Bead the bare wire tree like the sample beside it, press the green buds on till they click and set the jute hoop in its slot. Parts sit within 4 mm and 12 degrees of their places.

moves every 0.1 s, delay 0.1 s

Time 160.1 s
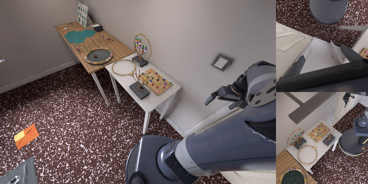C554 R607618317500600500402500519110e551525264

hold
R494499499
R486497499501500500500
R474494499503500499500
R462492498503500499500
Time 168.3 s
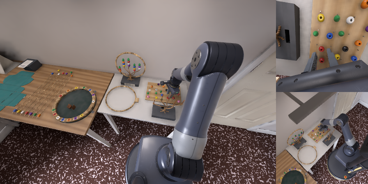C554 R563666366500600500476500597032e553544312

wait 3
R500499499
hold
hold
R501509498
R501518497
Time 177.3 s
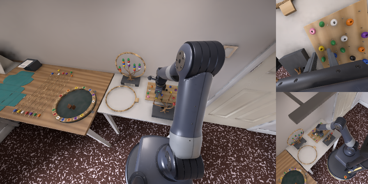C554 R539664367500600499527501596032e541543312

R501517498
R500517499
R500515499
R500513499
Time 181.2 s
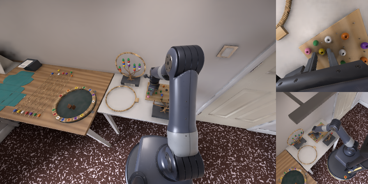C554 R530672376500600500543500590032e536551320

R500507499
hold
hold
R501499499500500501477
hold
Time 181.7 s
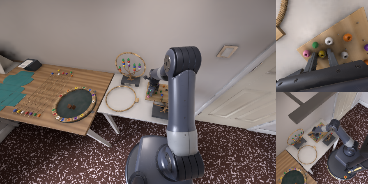C554 R530675376500600500543500590032e536553322

R501499499500500500500
hold
hold
hold
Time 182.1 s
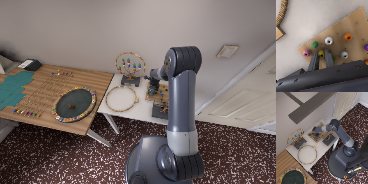C554 R530675376500600500543500590019e536553322

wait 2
R501489500
R502477498
R511467491
R521463484
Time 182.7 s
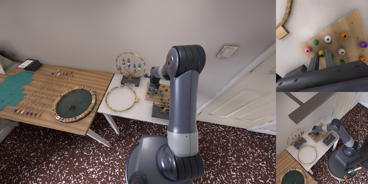C554 R531668376500600500543500590019e537550320

R529461479
R532461476
R532462475
R532462475
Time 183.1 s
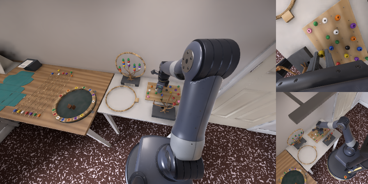C554 R543651367500600500543500590019e543539306

R531463473
R529463470
R524464465
R518466461
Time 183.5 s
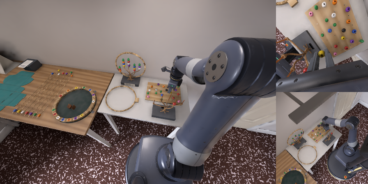C554 R556635354500600500543500590019e547530288

R511470459
R505474458
R500482465
R497489476
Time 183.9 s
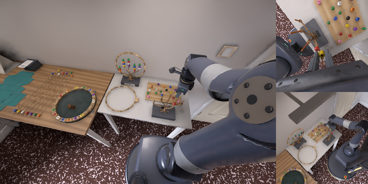C554 R560623337500600500543500590019e546525267

R498495489
hold
hold
R500500500
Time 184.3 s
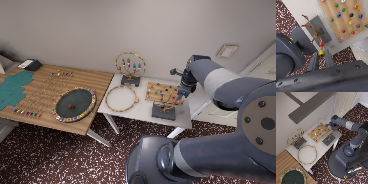C554 R560621332500600500543500590019e544525260

hold
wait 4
R500508500
R501515500
R501516500
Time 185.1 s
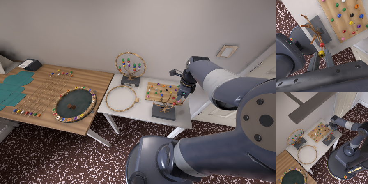C554 R559624332500600500543500590019e545525260

R500514500
R500516500
R500520499
R500521499
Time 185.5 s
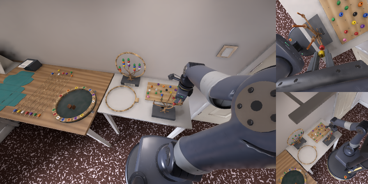C554 R559631333500600500543500590019e545525265

R500520499
R501512500
hold
hold
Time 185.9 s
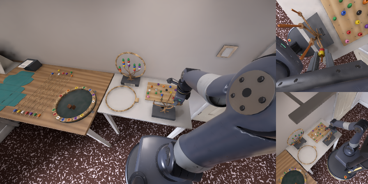C554 R559637333500600500543500590019e547526270

R501501500500500500513
hold
hold
hold
R500498499
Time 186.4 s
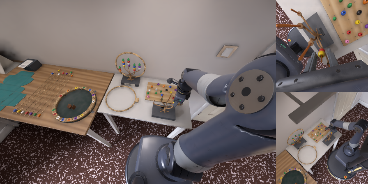C554 R559638333500600500543501590032e547526270

R500490500
R500479500
R501468502
R501464507500501500500
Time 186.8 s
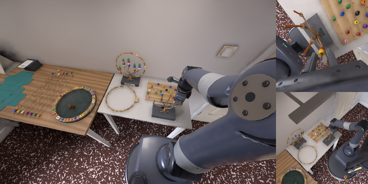C554 R559633332500600500543500590032e546525267

R502476523500503500500
R501495539500504500500
R498518544500503500500
R495533539500502500500
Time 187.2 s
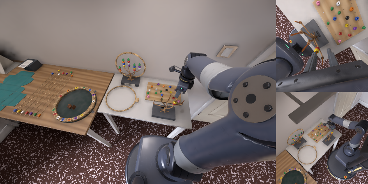C554 R560623342500600500547500588032e546526270

R493541533500502500500
R492544530501502500500
R491545528
R491545527501501500500
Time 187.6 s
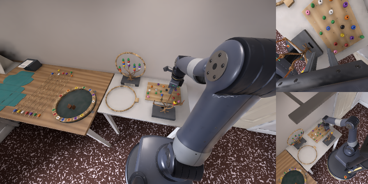C554 R557640358500600499549501587032e548532291

R492543526
R493539525501501500500
R494531519
R496520512
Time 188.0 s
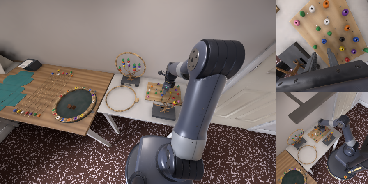C554 R553658370500600500551500586032e548542310

R498509505
R500502501
hold
hold
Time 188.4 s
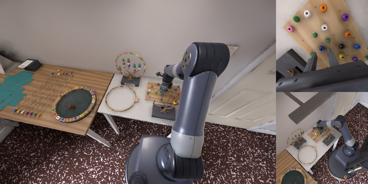C554 R552664373500600500551500586032e548546315

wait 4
R501506498
R501513498
R500517499
R500517499
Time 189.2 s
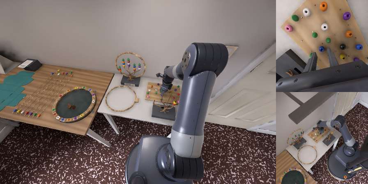C554 R552667373500600500551500586032e548547317

R500515499
R501512499
R501507499
R500502499
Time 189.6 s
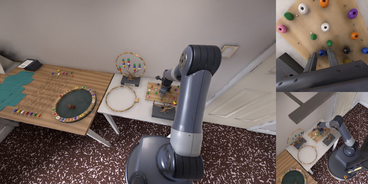C554 R552674373500600500551500586032e548550320

hold
hold
R501499499500501500477
hold
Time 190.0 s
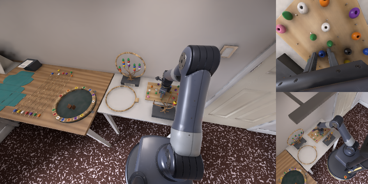C554 R552675373500600500551500586032e548551321

hold
hold
hold
hold
R500488499
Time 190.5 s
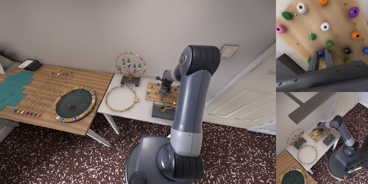C554 R552675373500600500552500586019e548551321

R501476498
R503464489500499500500
R506457480
R509453473500499500500
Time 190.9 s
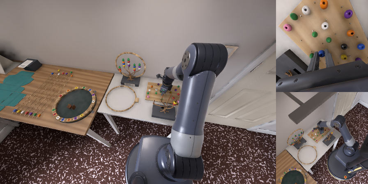C554 R553665371500600500551500586019e548545314

R510453469
R510454468499499500500
R509454468499498500500
R509454467
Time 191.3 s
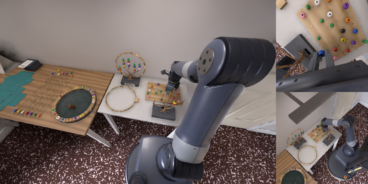C554 R557645359500600501550499587019e548533295

R509456465499498500500
R507461462499497500500
R503468461500497500500
R500479466500497500500
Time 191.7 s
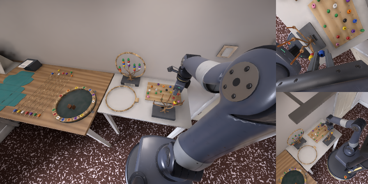C554 R560627343500600500547500588019e547526272

R499490475499497500500
R499497488
R500499496
hold
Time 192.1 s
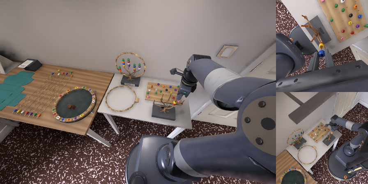C554 R560621332500600500543500590019e544525259

hold
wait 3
R500500501
hold
hold
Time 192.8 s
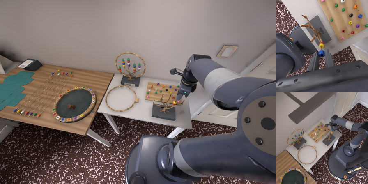C554 R560621333500600500543500590019e544525260

hold
R501506499
R501513498
R501514498
R500512499
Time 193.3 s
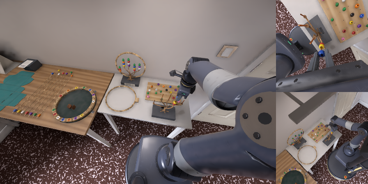C554 R560624332500600500543500590019e545525261

R500511500
R500512500
R501514499
R501514499
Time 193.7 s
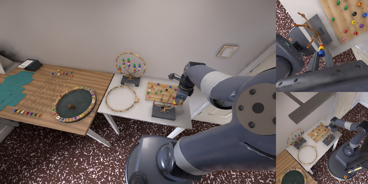C554 R560630332500600500543500590019e545525264

R500509500
hold
hold
R501500499500500500513
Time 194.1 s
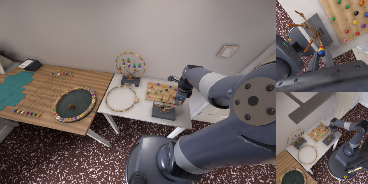C554 R560633332500600500543500590019e546525266

hold
R500500500
hold
R500498500
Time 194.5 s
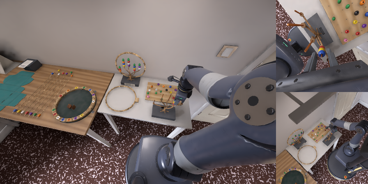C554 R560633332500600500543500590032e546525266

R501489500
R500479503
R498478517500502500500
R496484533500505500500
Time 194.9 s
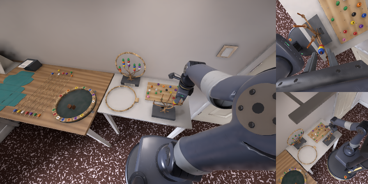C554 R559627334500600500544500590032e545525264

R493497545500507501500
R490509552500508501500
R489519551500508500500
R488526547500508500500
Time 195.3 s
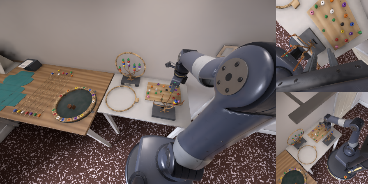C554 R556627354500600499553501585032e547528279

R486533542501508500500
R485539537501508500500
R484542534501507500500
R485543531501507500500
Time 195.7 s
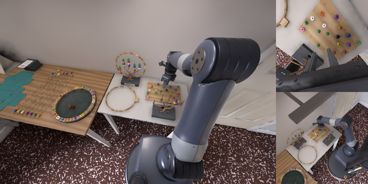C554 R550642372500600499563501578032e546536301

R485543529501507500500
R486540527501507500500
R489531521501505500500
R493521514501504500500
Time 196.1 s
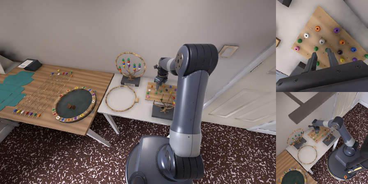C554 R543660385500600499571500571032e544548318

R497510507
hold
hold
hold
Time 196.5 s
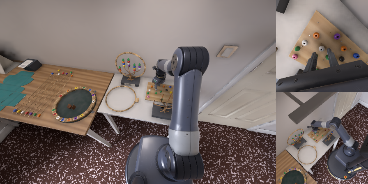C554 R542664388500600500572500569032e543553323

hold
hold
hold
R501498498
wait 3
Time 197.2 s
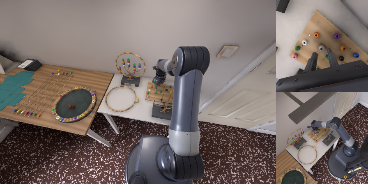C554 R542664388500600500572500569032e543553323

R500506499
R500513498
R500517498
R500517499
R500516499
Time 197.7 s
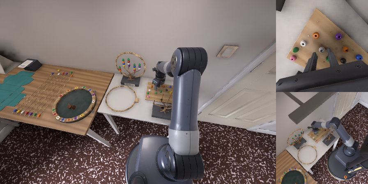C554 R542669388500600500572500569032e543555325

R500513499
R501507499
hold
hold
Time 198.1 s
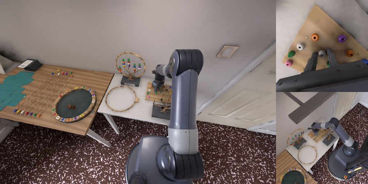C554 R542674388500600500572500569032e543558327

R500499499500500500477
hold
hold
hold
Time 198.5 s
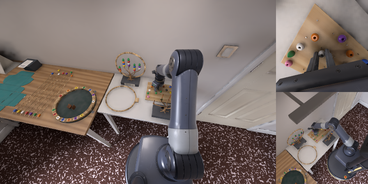C554 R542674388500600500572500569020e543558327

hold
hold
R501489499
R501479498
R505470489500498500500
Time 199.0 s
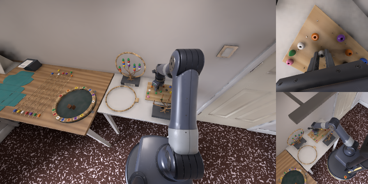C554 R542671387500600500572500569019e543557327

R510465479500496500500
R515462471500495500500
R517464466499494500500
R518465464499493500500
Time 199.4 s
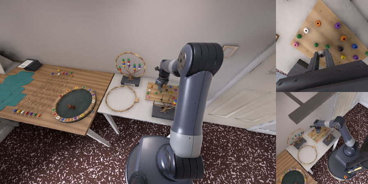C554 R546657378500600500568500573019e545546316

R518465464500493500500
R518465464500494500500
R517466465499494500500
R518466463499493500500
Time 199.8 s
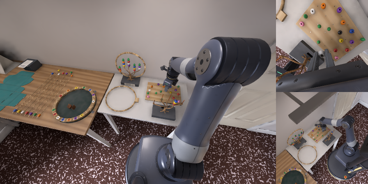C554 R554642362500600500560500580019e547535298

R519468462500493500500
R520470461500494500500
R520472461499494500500
R519475462499494500500
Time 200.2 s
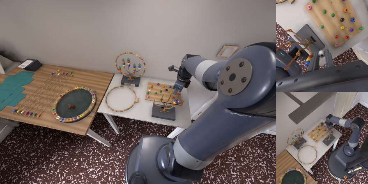C554 R562628346500600501552500586019e548527278

R518479464499494500500
R515485471499495500500
R510491480500497500500
R505496491
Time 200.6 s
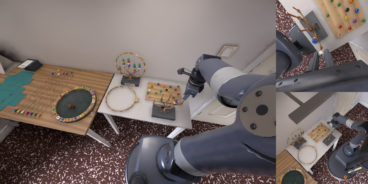C554 R569621332499600500545500589019e545525262

R502499498
R501500500
hold
hold
hold
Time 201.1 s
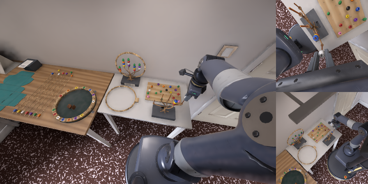C554 R570620330500600500544500590019e545525260

hold
R500500501
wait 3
R501508499
R501515499
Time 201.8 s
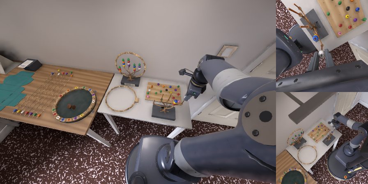C554 R570620331500600500544500590019e545525260

R501515500
R500513500
R500517499
R500520499
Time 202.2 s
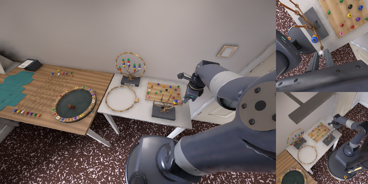C554 R570627330500600500544500590019e546525263

R500521500
R500520500
R501512500
R501504499
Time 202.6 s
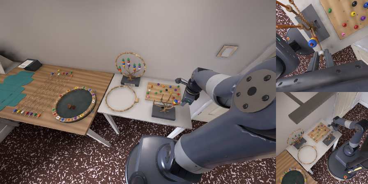C554 R570636331500600500544500590020e548526268

hold
hold
R501503499500500499513
hold
hold
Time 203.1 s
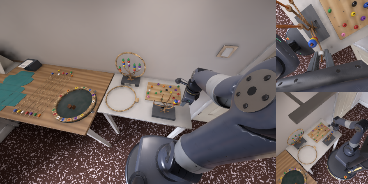C554 R570636331500600500544500590020e548526269

hold
R500494500
R500484500
R501474503
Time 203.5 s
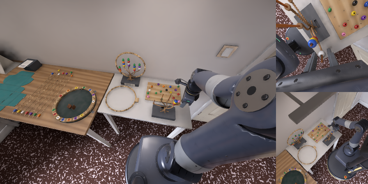C554 R570636330500600500544500590032e548526268

R502467507
R505473519
R509488537
R512504548499500501500
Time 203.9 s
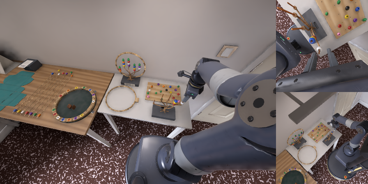C554 R571624335501600501544499590032e547525265

R512513550
R512519546
R512525543
R511532540
